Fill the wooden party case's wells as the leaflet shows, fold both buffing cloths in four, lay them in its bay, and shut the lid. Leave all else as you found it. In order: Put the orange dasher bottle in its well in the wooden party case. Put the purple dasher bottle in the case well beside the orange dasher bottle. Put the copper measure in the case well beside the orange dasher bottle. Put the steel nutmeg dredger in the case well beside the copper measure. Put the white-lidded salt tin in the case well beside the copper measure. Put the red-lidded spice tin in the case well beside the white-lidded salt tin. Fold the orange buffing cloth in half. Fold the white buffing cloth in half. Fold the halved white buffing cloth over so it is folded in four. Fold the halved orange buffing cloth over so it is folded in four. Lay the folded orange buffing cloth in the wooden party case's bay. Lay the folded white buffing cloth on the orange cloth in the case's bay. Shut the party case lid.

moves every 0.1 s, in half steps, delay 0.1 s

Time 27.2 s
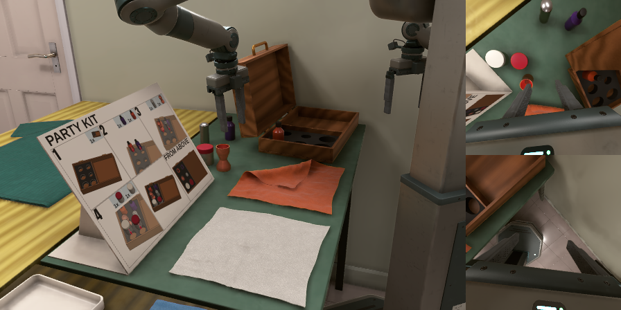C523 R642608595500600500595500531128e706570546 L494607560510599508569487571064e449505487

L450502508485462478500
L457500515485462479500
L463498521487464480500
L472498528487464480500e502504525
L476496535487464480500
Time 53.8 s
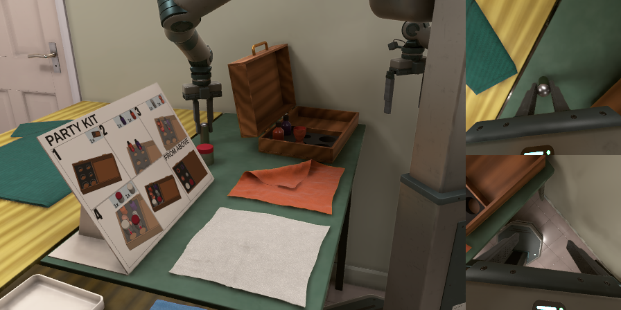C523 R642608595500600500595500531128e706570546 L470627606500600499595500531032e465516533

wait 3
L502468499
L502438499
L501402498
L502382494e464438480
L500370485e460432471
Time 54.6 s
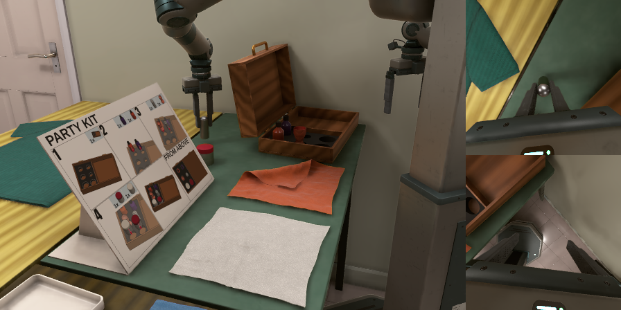C523 R642608595500600500595500531128e706570546 L470617606500600500595500531032e460509530

L501372471e459432458
L506390444e458442439
L519412418e460450425
L546440404e466466425
L573460403e476478440
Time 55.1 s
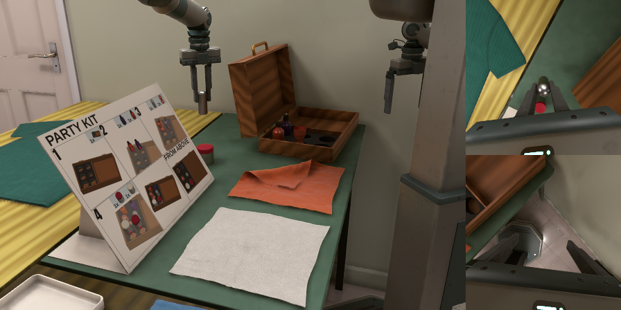C523 R642608595500600500595500531128e706570546 L472594597499600500595501532032e452497517

L598476412
L610484419
L618490430
L622492437
L627496451501500498500
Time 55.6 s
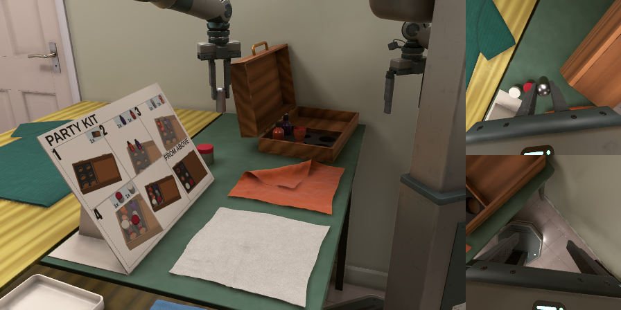C523 R642608595500600500595500531128e706570546 L492589580499600500595501532032e450497510

L631500464
L632504485e531536570
L633506504e544540592
L632508524e555542607
L629512538
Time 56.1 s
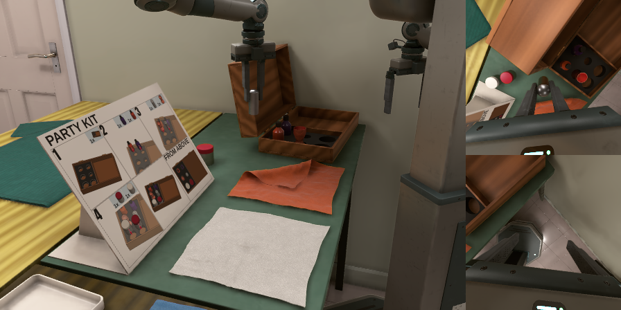C523 R642608594500600500595500531128e706570546 L519590575500600500595500532032e456505524

L626514550
L619516558
L618514564
L613518567e591534601
L606524561
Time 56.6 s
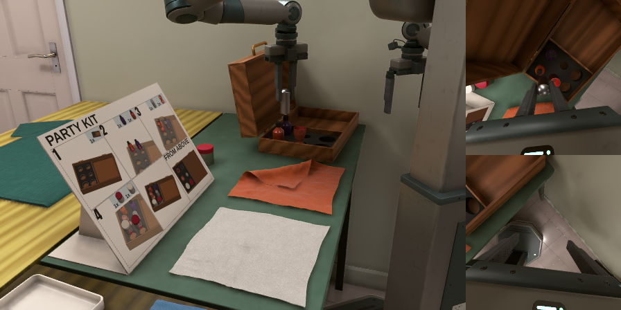C523 R642608595500600500595500531128e706570546 L544593587500600500595500532032e473514547

L593536554
L568552539
L541564523
L518570509
L506566502
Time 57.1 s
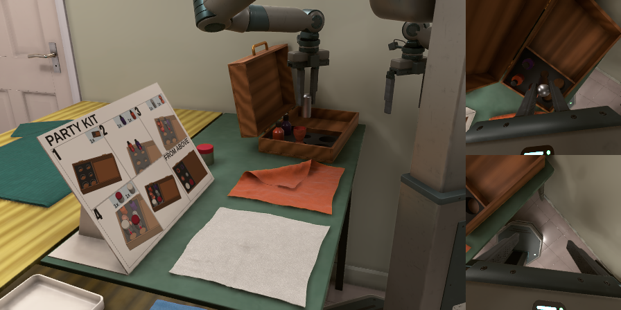C523 R643608595500600500595500531128e706570546 L560605596500600500595500532032e487522556

L501546498
hold
hold
hold
hold
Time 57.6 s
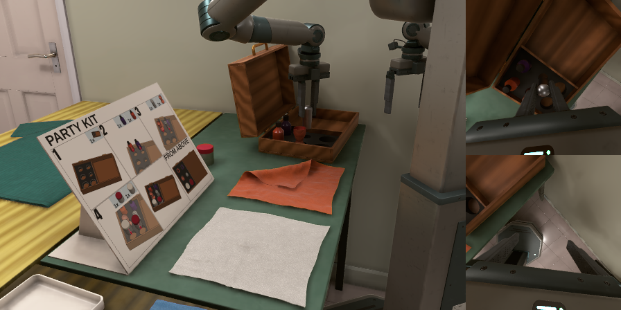C523 R643608595500600500595500531128e706570546 L560611596500600500595500532032e488525555

hold
hold
L499498498
hold
L499498498
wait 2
L499516498e503500503
L499532498e508510500
L499538498
L501534498
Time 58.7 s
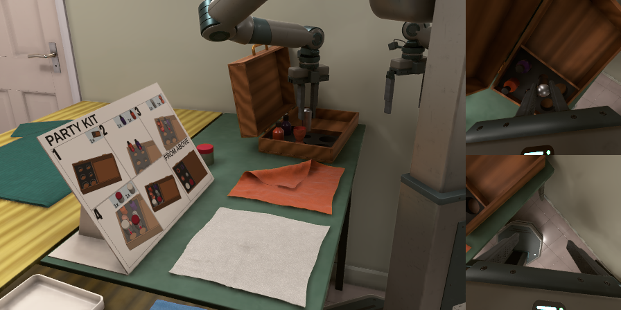C523 R643608595500600500595500531128e706570546 L560615596500600500595500532032e489527555

L501528498
L501524496
L501522498
L501522498
L501524498
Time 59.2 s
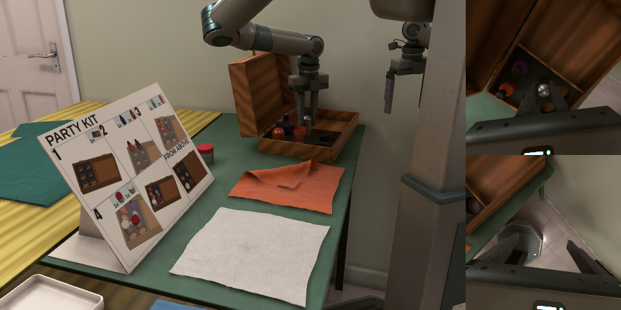C523 R643608595500600500595500531128e706570546 L560621596500600500595500531032e490530554

L499522498
L499516498
hold
L501500498
hold
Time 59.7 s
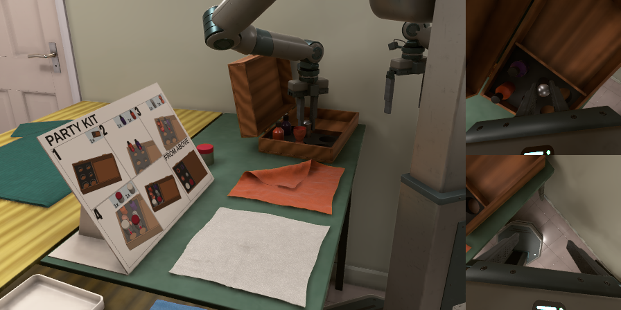C523 R643608595500600500595500531128e706570546 L560624596500600500595500532032e491531553

hold
L501498498500500500510
L501498498500500500507
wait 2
L501484498
L501456498
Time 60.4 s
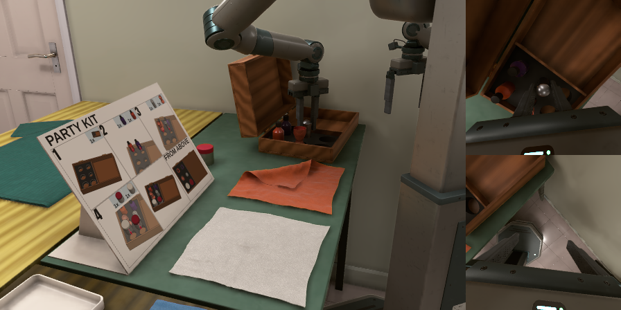C523 R643608595500600500595500531128e706570546 L560624596500600500595500531039e491531553

L495428495500496500500e479464509
L486410484499492502500e468456504
L475420469501482502508e461464492
L465446453501472504500
L453474442502462507513
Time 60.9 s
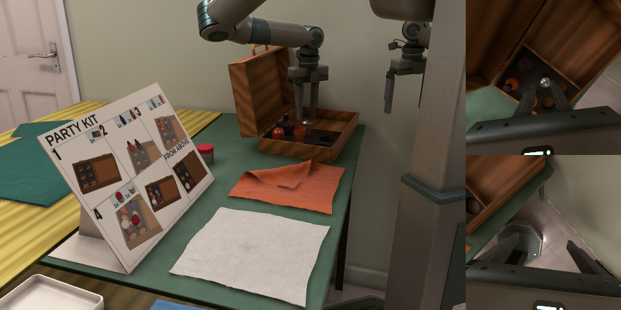C523 R643608595500600500595500531128e706570546 L557609593499600501592501539039e484524552

L446490436502456507500
L445498434502456507508
L444502431500456506500
L444502431502456507505
L442502431502454507500e461504436
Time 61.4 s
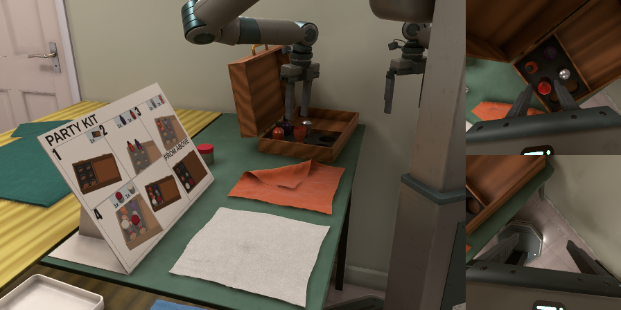C523 R642608595500600500595500531128e706570546 L546608581494600501577504564062e475526540

L441500433502454507505e462500438
L439500434502454509500e462496438
L437500440502456509506
L434498443502456507500
L431496449502456507505
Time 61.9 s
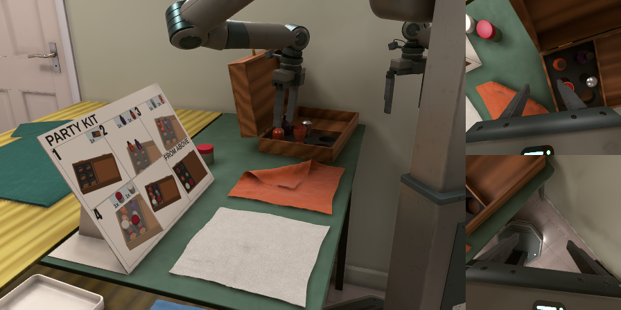C523 R642608595500600500595500531128e706570546 L534608567489599500552506585073e467526526

L428496452502456507500
L422494457502456507500
L416494459502454507500e463472436
L408492463502454507500e461462436
L401492468502454509500
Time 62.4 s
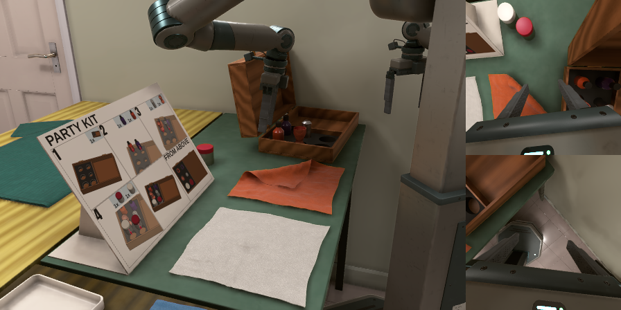C523 R642608595500600500595500531128e706570546 L517608558484599498521506598078e459521511

L393490474502456509500
L387488481502456507500
L384486486502456507500
L378484493502456507500
L377484497502456507500e476452457
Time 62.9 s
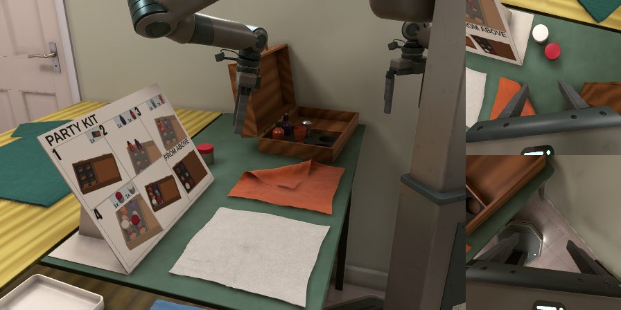C523 R642608595500600500595500531128e706570546 L494606554481598493488505599078e452512498

L374484498502456509500e481456464
L378486499504454509500e483460469
L385490499502454509500
L395504499502458507500
L407526500502466507500
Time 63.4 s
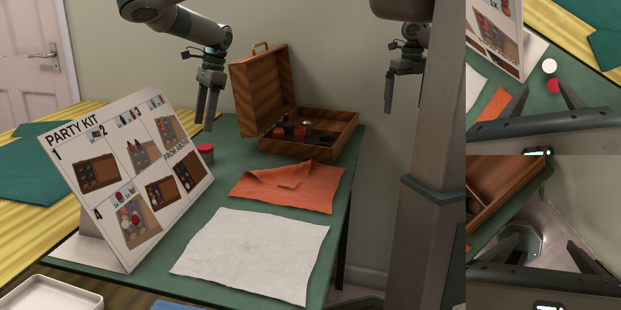C523 R642608595500600500595500531128e706570546 L468604554479597488457502590078e449504491

L430548498503476505500
L457564499
L482556499
L494536498
hold
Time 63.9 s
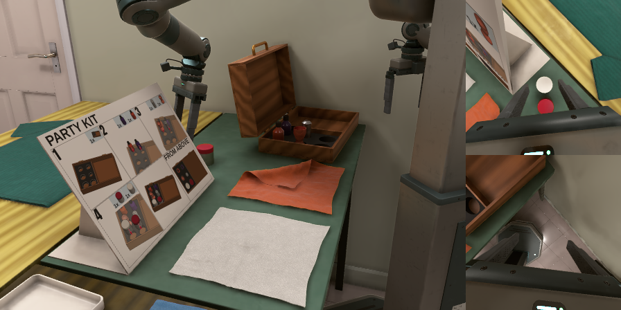C523 R642608595500600500595500531128e706570546 L456614554479597486445500583078e450508492

hold
hold
hold
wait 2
L506496502
hold
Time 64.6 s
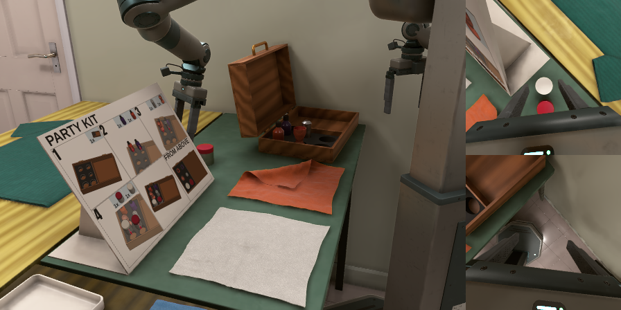C523 R642608595500600500595500531128e706570546 L456615554479597486445500583078e450508492

hold
hold
hold
L501516498
L500536500500500500497
L500550500
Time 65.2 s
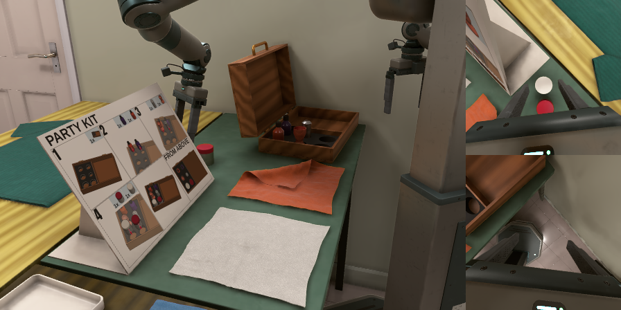C523 R642608594500600500595500531128e706570546 L457617554479597486445500583075e451510492

L502552501500500500492
L502546499e510522515
L502540499e510518517
L502524499
L502512499
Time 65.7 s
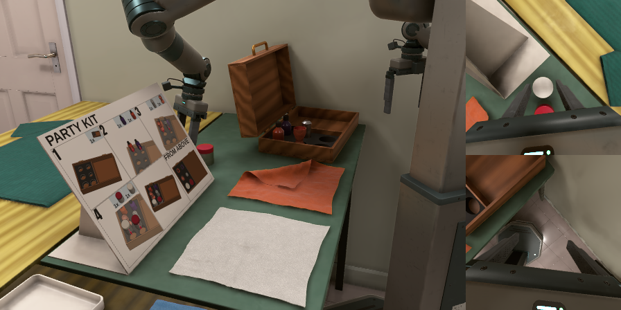C523 R642608595500600500595500531128e706570546 L457627554479597486445500583067e453514495

hold
L502498499499500502475
hold
hold
hold
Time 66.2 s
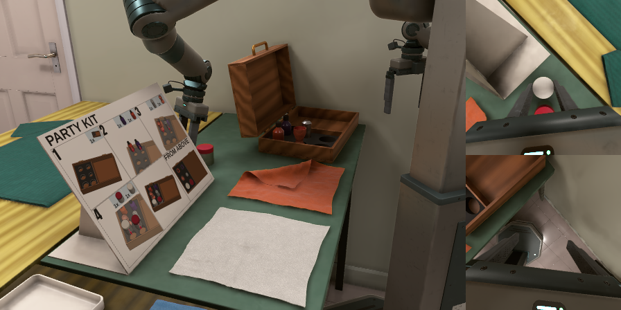C523 R642608595500600500595500531128e706570546 L457628554478596485445500583053e453515496

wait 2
L501468498
L501436498
L500396500
L506376500
L523376500500506500500
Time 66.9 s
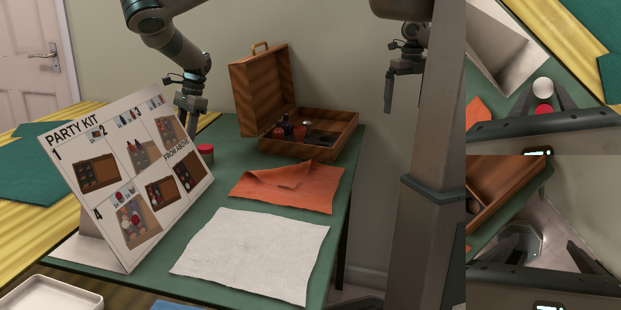C523 R642608595500600500595500531128e706570546 L456617554478597486445500583053e450508492

L545392502500514500500
L580430502500526500500
L606466505500536500500e504506526
L627494506498542499500
L634504508498546499500
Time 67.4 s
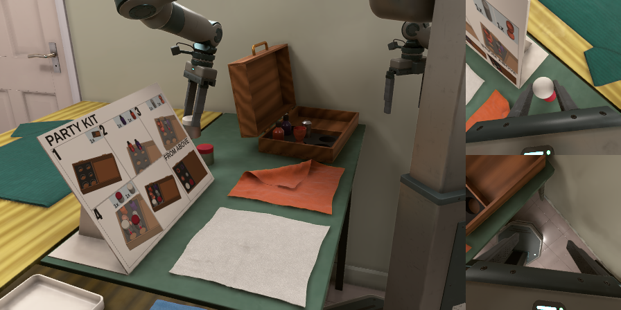C523 R642608594500600500595500531128e706570546 L470601555476597490458499591053e449505493

L638506509498546499500
L639508507500546500500
L639508507500546500500e534560567
L639508506501546498500e539558572
L637508507501546498500e544558576
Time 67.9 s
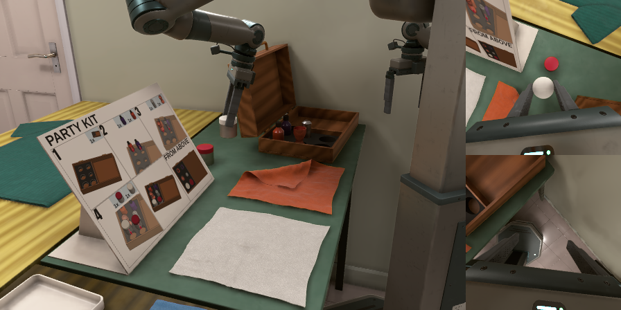C523 R642608595500600500595500531128e706570546 L498603557474596498491500600053e455517505

L634506508501546498500e551558580
L628506509500546500500e556558579
L622504509498546499500e560554578
L615504510498546499500e559548575
L609502510500546500500e558540571
